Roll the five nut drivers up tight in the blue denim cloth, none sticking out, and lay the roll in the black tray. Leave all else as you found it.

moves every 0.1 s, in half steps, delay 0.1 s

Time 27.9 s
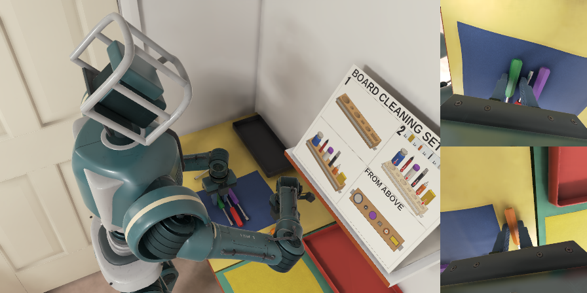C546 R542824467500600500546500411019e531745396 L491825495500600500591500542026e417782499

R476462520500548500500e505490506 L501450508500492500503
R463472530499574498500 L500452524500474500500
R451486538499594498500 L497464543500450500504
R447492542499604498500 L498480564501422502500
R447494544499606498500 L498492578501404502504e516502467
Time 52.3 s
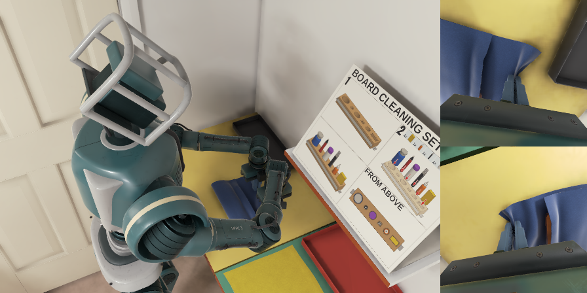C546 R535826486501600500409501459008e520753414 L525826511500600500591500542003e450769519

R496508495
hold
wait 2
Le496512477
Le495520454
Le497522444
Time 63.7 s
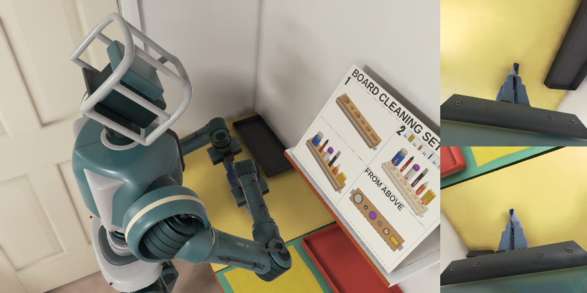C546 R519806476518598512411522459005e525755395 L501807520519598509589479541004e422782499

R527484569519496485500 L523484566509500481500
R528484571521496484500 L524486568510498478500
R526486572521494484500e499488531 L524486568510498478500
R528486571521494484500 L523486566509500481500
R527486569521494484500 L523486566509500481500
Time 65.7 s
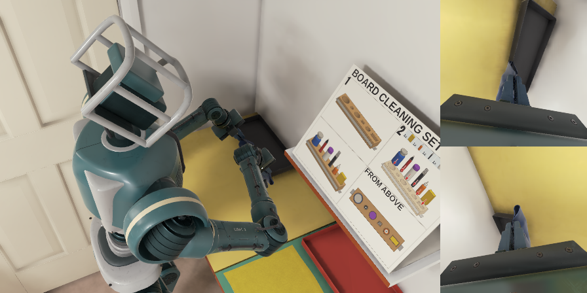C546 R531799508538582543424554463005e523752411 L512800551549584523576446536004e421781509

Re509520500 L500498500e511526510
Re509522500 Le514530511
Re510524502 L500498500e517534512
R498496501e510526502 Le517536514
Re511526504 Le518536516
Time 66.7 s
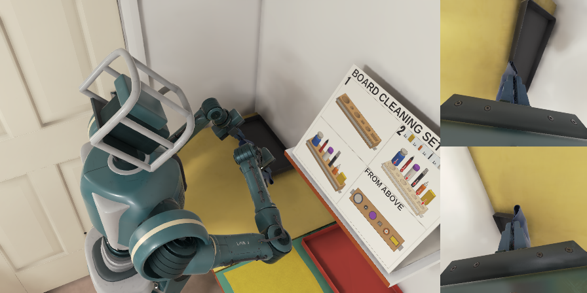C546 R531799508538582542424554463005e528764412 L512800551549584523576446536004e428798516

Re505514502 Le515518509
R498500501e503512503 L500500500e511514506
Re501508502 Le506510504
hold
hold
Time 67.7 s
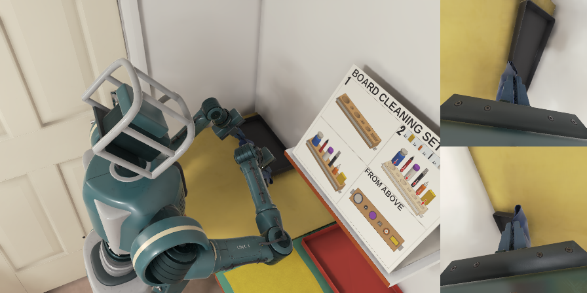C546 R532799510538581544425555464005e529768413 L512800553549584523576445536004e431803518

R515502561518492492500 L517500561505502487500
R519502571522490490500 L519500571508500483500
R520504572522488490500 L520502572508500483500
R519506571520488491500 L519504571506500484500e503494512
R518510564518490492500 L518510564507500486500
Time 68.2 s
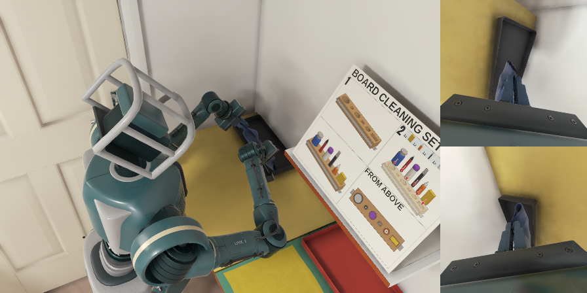C546 R536800527539570560432565467005e525768419 L517801570559576527569435533004e430801522

R517520547514492492500 L517520547506500489500
R515530533509494496500 L515528533503500492500
R515534519505496498500 L515534519
R516538510 L517538512
R519536507 L519536507502500499500
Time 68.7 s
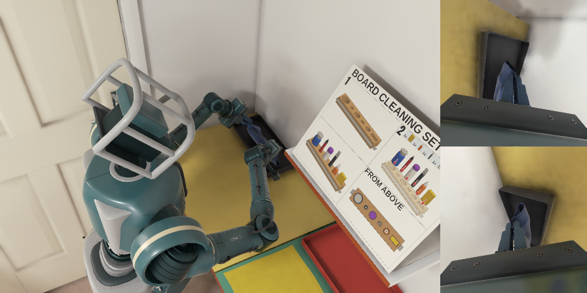C546 R540807538538563568437571469005e520770425 L521808580564571529564430531004e431800524

R522532510 L521532508
R525528511 L524528509
R525526511 L525526511
R524522509 L525524511
R522520510 L523522512
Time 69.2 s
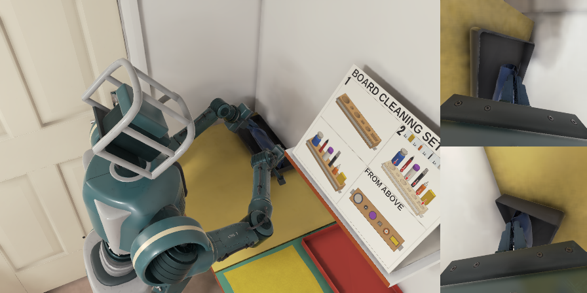C546 R546816541538563568437571470005e517770429 L527816583564571529564429530004e434800523

R522518510 L520520511e521496497
R519516509 L517516508
R512512503500502500500 L511510504
R504506500 L505506502
hold
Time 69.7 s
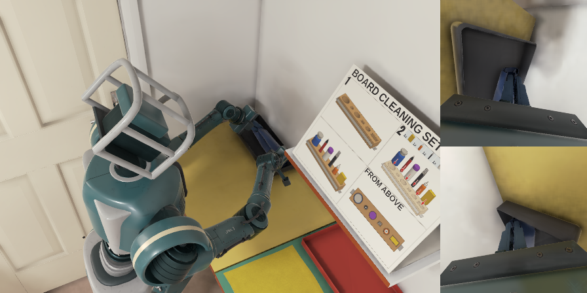C546 R551819543538563568436571470005e513769433 L532819585565571529564429530004e439798524

hold
hold
hold
hold
hold
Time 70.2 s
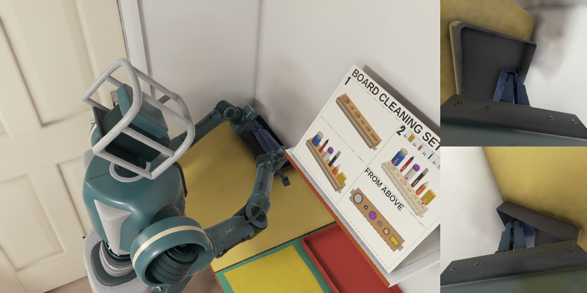C546 R551819543538563568436571470005e513769434 L532820585565571529564429530004e439798524

hold
hold
hold
hold
hold
hold
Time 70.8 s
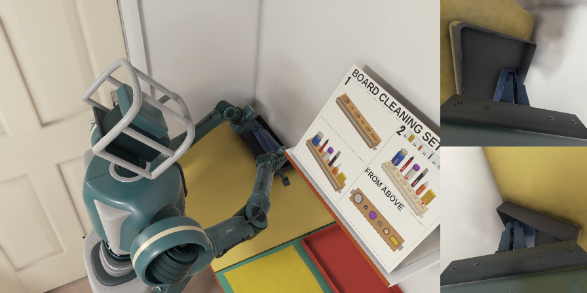C546 R551819543538563568436571470005e513769434 L532820585565571529564429530004e439798524

hold
hold
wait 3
R497500499 L495500498
R492498497 L491498495
R486496493 L486496493
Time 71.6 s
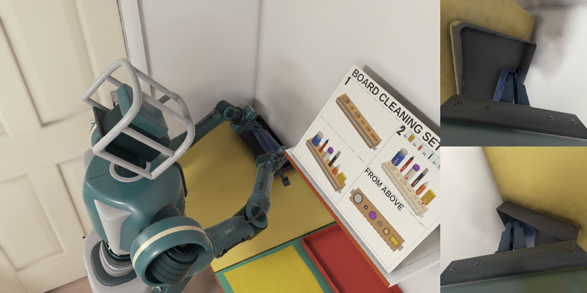C546 R551819542538563568436571470005e513769433 L532820585565571529564429530004e438798524

R483494492500500500510 L483492492500500500510
R487492495500498500506 L487492495500500500506
R493492499500498500513 L493492499500500500513
R496492500500500500500 L497494499
R496494500 L495494498
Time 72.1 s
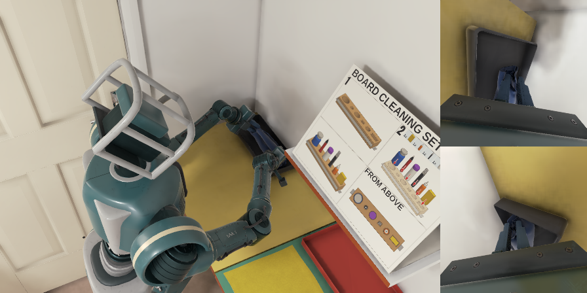C546 R547818541538563568437571470017e516770430 L528818583564571529564429531014e435800523

R487494495 L486494493
R476494487 L475494489
R471488480 L469488485
R470484476e518506472 L467480484
R471478469495504502500 L463474482499500503500
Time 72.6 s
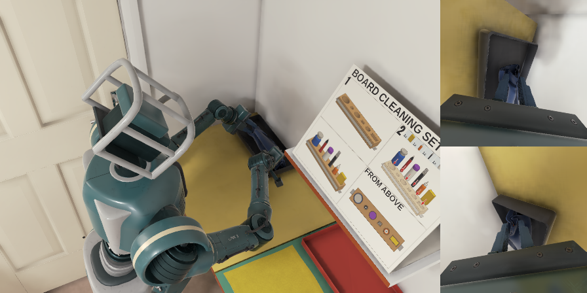C546 R543815538538563568436571470022e517773426 L524816581564571529564429531020e431801522

R472472458488508503514 L461470476497500508515e480506496
R469470446480514505500 L456470467494500511500e486504498
R466472434472520506529 L455472459491500515521e487502501
R462476425464524508500 L451476454491500519500e487498506
R462480421458526508520 L450480452490500522516e493498508
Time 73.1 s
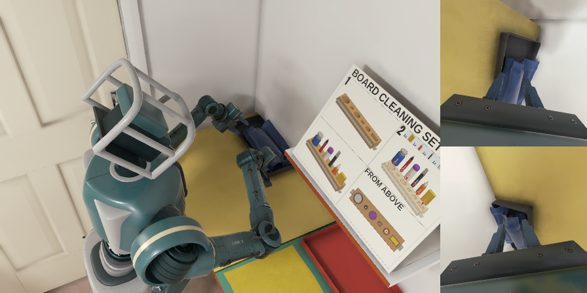C546 R534808525542572555431565467040e522772420 L512808573559576527569435533044e425802521

R466482430459524507500 L456484456490502522500e497496508
R473486446468518506500 L465490467492502517500
R484492470479510503500 L480494480496500511500
R494498487490504502500
L501500497498500501500
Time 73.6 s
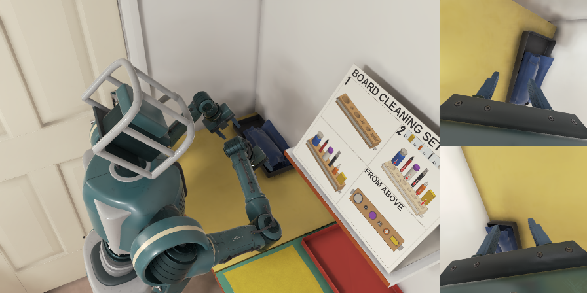C546 R527804509546586523422551463060e522768424 L502804563546586521578449537060e423802522

hold
hold
L500500500
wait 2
L512502497498500505497
L525506493495500513489
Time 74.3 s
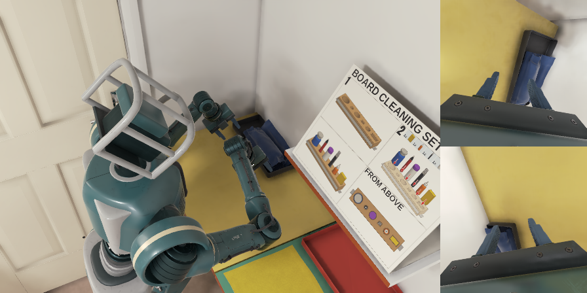C546 R527804509545587522422550463060e522768425 L502804563546587521578450537060e424802523

R500502500 L548514489488500523500
L564518486485502531491
L576520483483502536500
L577520481484500538491
L573518482485500535500
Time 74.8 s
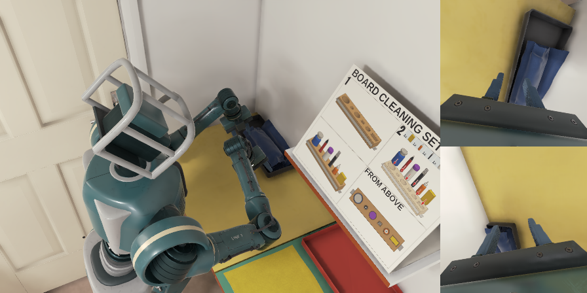C546 R527805509545587522422550463060e522768425 L516808560525596510587473541042e443794528

L565514484485500531500
L543510489490500522500
L524506494496502511500
hold
L504500498500500500500
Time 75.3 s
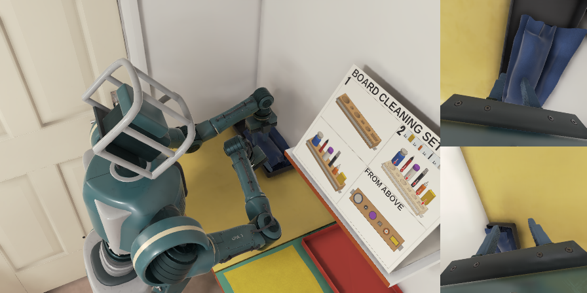C546 R527805509545587522422550463060e522768425 L530812557500600500591500542033e464780529

hold
hold
L500506500
L500514500
L500524500
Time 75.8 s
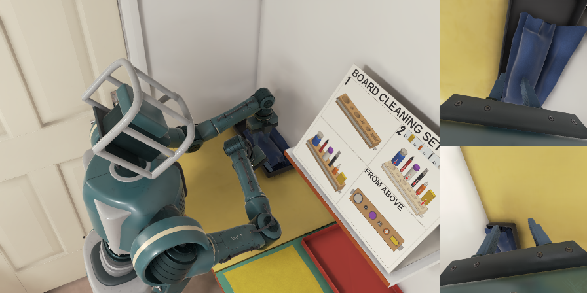C546 R527805509545587522422550463060e522768425 L530812557500600500591500542033e464780528

L500530500
L500530500
L500524500500500500494
L503514501
L503506503500500500490
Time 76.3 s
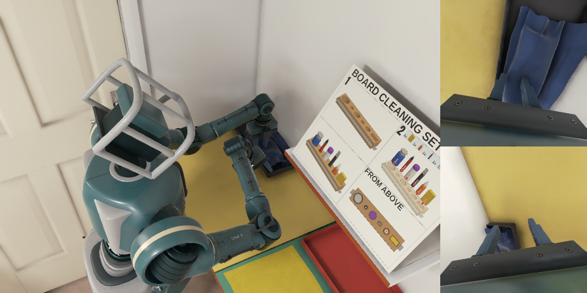C546 R527805509545587522422550463060e522768425 L530819557500600500591500542027e463781527

L506500504
L506502504500500500492
L508502503
L507500501500500500496
L505500502
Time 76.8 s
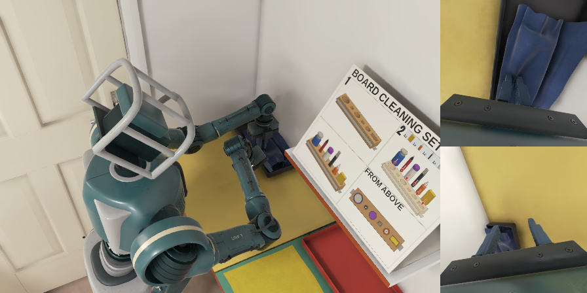C546 R527805509545587522422550463060e522768425 L532820557500600500591500542010e465780528

L506500504500500500495
L506500504
hold
hold
hold
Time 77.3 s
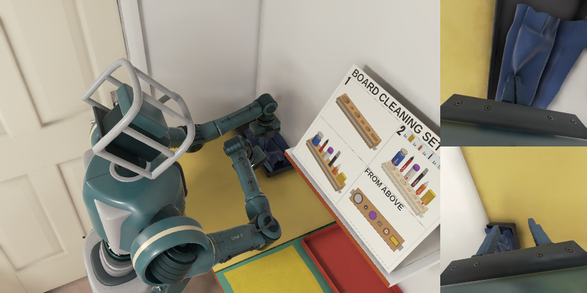C546 R527805509545587522422550463060e522768425 L533820558500600499591501542002e466779528

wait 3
L503500501501500497500
L508500503502500495500
L511500506505500491500
L514498507505500487500
L517500508506500484500
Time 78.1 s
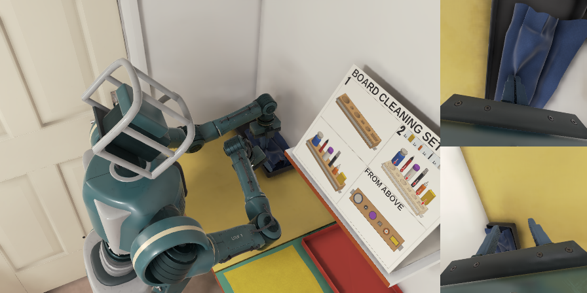C546 R527805509545587522422550463060e522768425 L535819559503600501591496542002e466779528

L519500509508500483500
L519500509508500483500
L519500509508500483500e491514491
L517500508507500486500e493514490
L516498506506500489500
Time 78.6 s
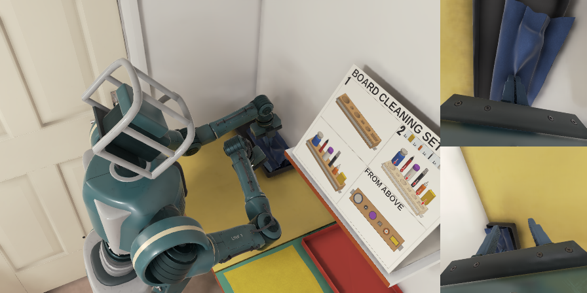C546 R527805509545587522422550463060e522768425 L539819561518598508589480541002e463783527

L511498504505498491500
L505500502
L501502502501500497500
L501500502
hold
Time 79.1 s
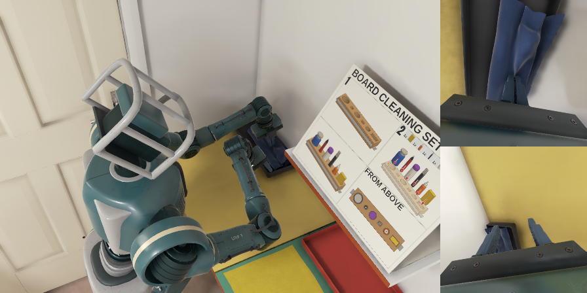C546 R527805509545587522422550463060e522768425 L542819562525596511587473541002e462784526

hold
hold
L503500501501500497500
L505500502503500492500
L511498506506500484500
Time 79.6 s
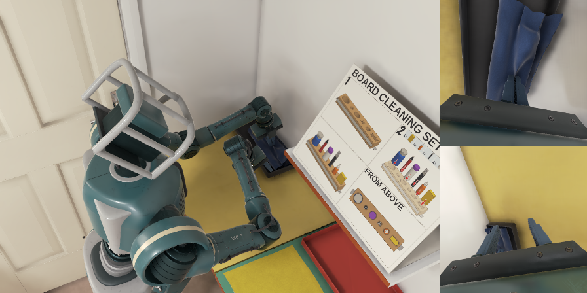C546 R527805509545587522422550463060e522768425 L542819562526596512587471541002e461785526

L517498508508500479500
L517500508512500477500
L517498508512500477500
L514498507509500481500
L511500506507500486500
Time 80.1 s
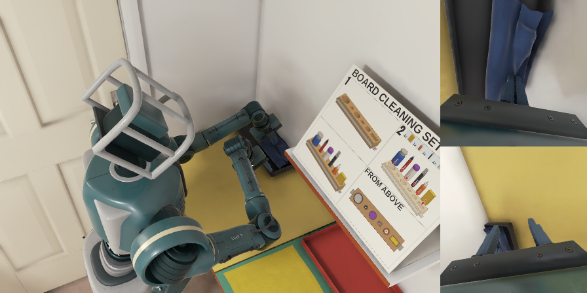C546 R527805509545587522422550463060e522768425 L546818564544588520580452537002e456790524

L506500504503500492500
L503500501
hold
hold
hold
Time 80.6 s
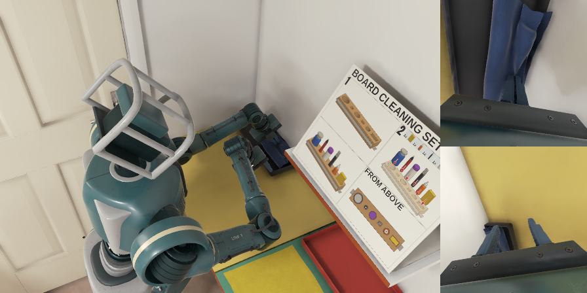C546 R527805509545587522422550463060e522768425 L547818565548585521577448536002e454791524

hold
L502500499502500499510
L503500501502500499504
L503500501500500500508
L501502502
L503498501500500500512
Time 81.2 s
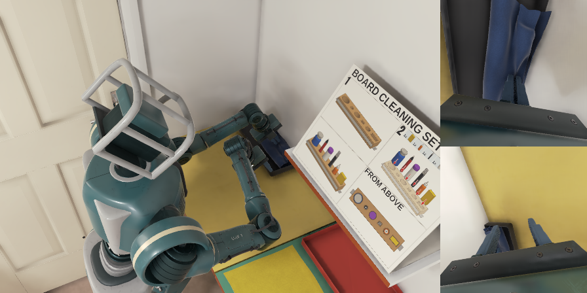C546 R527805509545587522422550463060e522768425 L547818565548585522577447536002e454791524

L503500501
L500502500
L500498500
L495490498
L489476496
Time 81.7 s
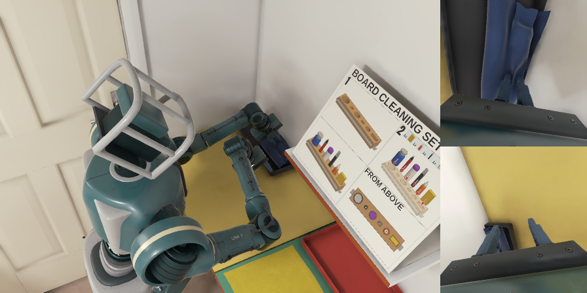C546 R527805509545587522422550463060e522768425 L548817565548585522577447536014e455791524

L476466496500500500505
L463464495
L444468493498500501515
L424474493
L411478492499500503518e439526501
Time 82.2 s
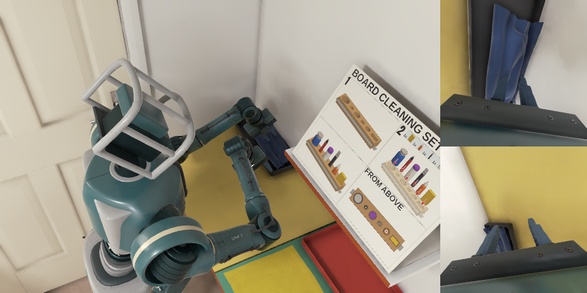C546 R527805509545587522422550463060e522768425 L539809563548585521577447536028e449793525

L404480491e436524498
L406482492497500503518e436520500
L411484492e439514501
L429486495499500503500e452510502
L454492496
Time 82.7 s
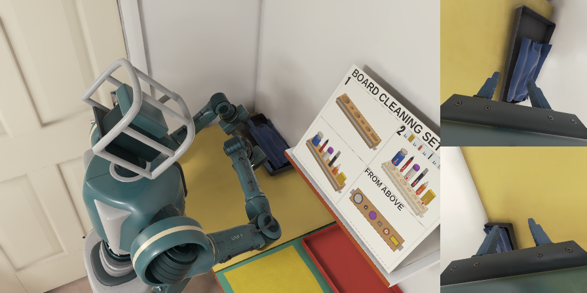C546 R527805509545587522422550463060e522768425 L515804561547586520578449537059e432799525

L478498499499500503500
hold
hold
L500500500
hold
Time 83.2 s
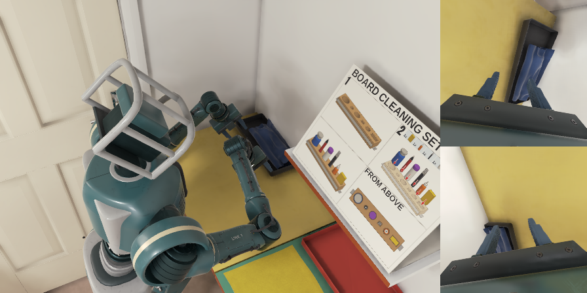C546 R527805509545587522422550463060e522768425 L509802560546587520578450537059e428800526

hold
hold
hold
hold
hold
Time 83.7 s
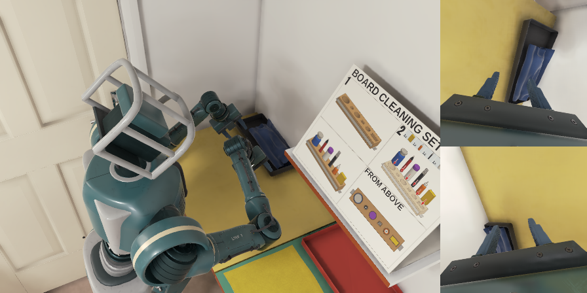C546 R527805509545587522422550463060e522768425 L509802560545587520579450537059e428800526

done
